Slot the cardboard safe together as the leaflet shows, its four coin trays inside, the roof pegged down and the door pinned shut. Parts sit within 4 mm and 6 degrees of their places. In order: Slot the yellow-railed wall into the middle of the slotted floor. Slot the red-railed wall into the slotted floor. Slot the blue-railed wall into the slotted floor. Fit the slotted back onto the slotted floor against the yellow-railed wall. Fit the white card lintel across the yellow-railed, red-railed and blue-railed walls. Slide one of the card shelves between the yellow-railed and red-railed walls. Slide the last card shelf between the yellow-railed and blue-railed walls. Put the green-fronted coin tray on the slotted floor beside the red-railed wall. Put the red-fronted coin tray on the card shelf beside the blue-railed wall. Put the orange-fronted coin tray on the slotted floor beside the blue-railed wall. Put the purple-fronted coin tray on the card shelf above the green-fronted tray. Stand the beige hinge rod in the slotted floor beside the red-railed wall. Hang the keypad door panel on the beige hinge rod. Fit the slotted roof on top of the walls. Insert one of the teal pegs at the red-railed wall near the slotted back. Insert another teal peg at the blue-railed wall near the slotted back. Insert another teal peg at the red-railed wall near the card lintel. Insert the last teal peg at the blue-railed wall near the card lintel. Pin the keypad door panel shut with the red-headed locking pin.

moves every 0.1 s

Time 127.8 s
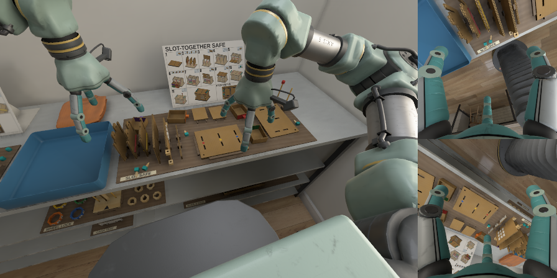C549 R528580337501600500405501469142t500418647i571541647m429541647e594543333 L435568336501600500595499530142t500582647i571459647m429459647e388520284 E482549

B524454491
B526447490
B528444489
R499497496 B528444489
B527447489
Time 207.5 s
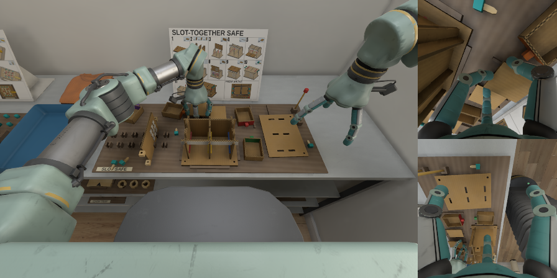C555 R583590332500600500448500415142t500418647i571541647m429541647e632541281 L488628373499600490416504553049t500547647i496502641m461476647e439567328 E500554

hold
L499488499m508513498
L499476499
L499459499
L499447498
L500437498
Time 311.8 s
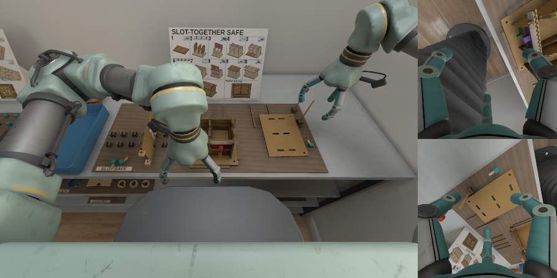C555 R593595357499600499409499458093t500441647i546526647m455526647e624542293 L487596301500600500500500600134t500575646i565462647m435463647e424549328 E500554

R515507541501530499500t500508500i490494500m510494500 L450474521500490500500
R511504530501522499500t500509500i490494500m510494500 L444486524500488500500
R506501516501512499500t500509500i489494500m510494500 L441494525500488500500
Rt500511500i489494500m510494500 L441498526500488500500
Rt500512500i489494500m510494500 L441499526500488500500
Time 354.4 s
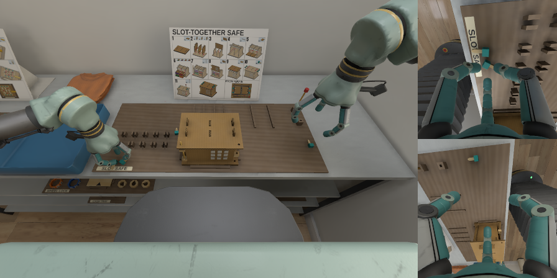C555 R579590333500600500443500418090t500439647i542525647m458525646e630541286 L420626324500600500458500591028t500522646i519489647m481489646e364561281 E500554

R524499497500490500500t500509500i490494500m510494500
R512499498t500510500i490494500m510494500
Rt500510500i490494500m510494500
Rt500510500i490494500m510494500
Rt500512500i489494500m510494500
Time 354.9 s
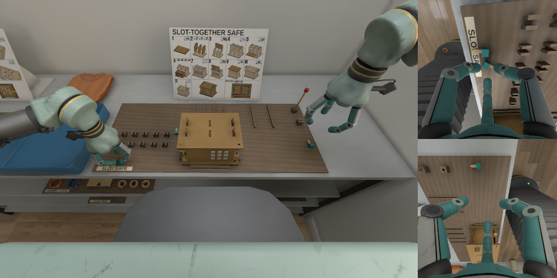C555 R584590332499600500448500414057t500455647i528516647m472516647e633540282 L420626324500600500458500591028t500522646i519489647m481489646e365561281 E500554

Rt500512500i490494500m510494500
Rt500512500i495497500m504497500
Rt500512500i496498500m504497500
Rt500512500
Rt500502499i496497499m504498499
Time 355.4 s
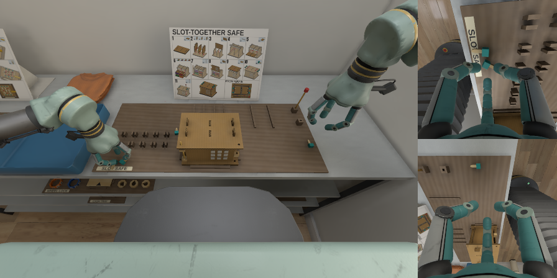C555 R584590332499600500448500414031t500474647i519511647m480511647e633540282 L420626324500600500458500591028t500522646i519489647m481489646e365561281 E500554

Rt500504498i492495497m509495497
Rt500502499i499499499m502499499 L500503499
Rt500507499i496498498m504498498 L501511499500498500500
Rt500509498i493496496m507496496 L501518499
Rt500499502i504502502m496502502 L501521499501498500500
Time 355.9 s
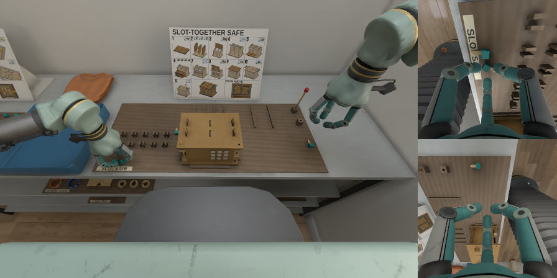C555 R584590332499600500448500414014t500481644i512507643m488507643e633540282 L420630324500600500456500590028t500522646i519489647m481489646e365562282 E500554

Rt500498502 L500517499
Ri507504503m493504503 L500510499
hold
hold
Lt500495500i496502500m504502500
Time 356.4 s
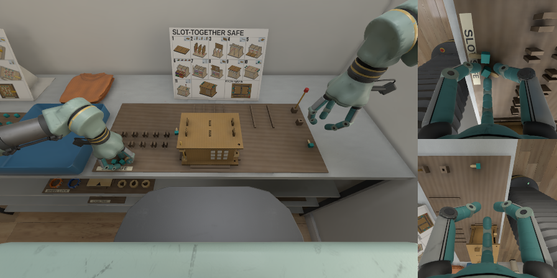C555 R584590332499600500448500414028t500478647i519511647m481511646e632540282 L420634325500600501456499590027t500521646i519489646m481489646e365564281 E500554

hold
Lt500495500
Lt500499500i500501500m501500500
Lt500497498i496503498m504503498
Lt500495498i493504497m507504497
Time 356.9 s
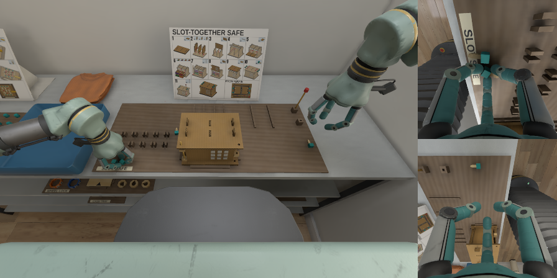C555 R584590332499600500448500414028t500478647i519511647m481511646e632540282 L420634325500600501456499590017t500515646i515492645m486492646e365564281 E500554

L500497499
L500492499i495503498
L500487499
L500485499
L500487499m504502498
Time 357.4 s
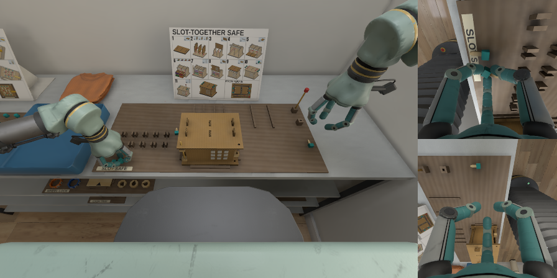C555 R584590332499600500448500414028t500478647i519511647m481511646e633540282 L420630324500600501456499590015t500515646i514492645m486492645e365563281 E500554

hold
L500496499
hold
hold
L500488499
L500477499
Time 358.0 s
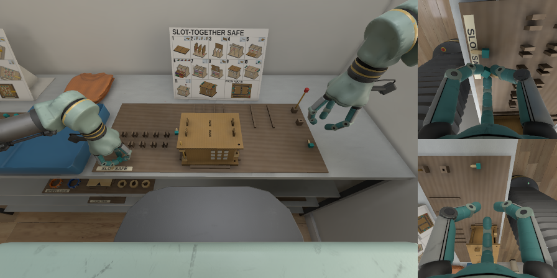C555 R584590332500600500448500414028t500478647i519511647m481511646e633540282 L420628324500600501456499590015t500515646i514492645m486492645e365562281 E500554

L500460499
L501448499
L505439501500502500500
L512438504500506500500
L526445509500514501500
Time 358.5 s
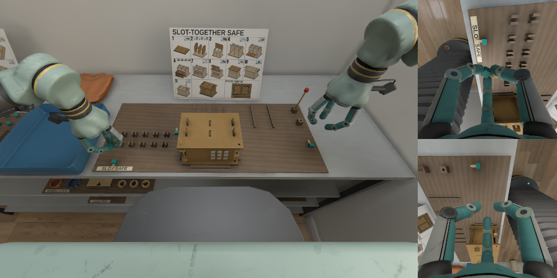C555 R584590332500600500448500414028t500478647i519511647m481511646e633540282 L423605326500600501459499591015t500515646i514492645m486492645e365553283 E500554

L540457515501521502500
L552473521501528503500
L558485524502531503500
L561494525502533503500
L562498524502534503500
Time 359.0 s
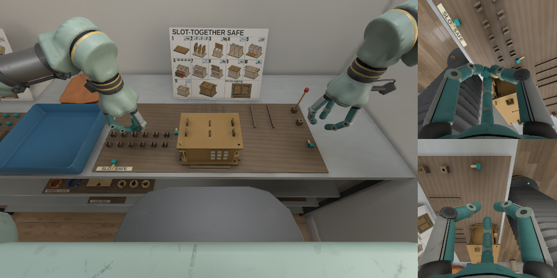C555 R584590332500600500448500414028t500478647i519511647m481511646e632540282 L445596335497600504501496600015t500515646i514492645m486492645e380546303 E500554

L562499524502534503500
L561500524502533502500
L558502523502531502500
L552507520502528502500
L536513513502520501500
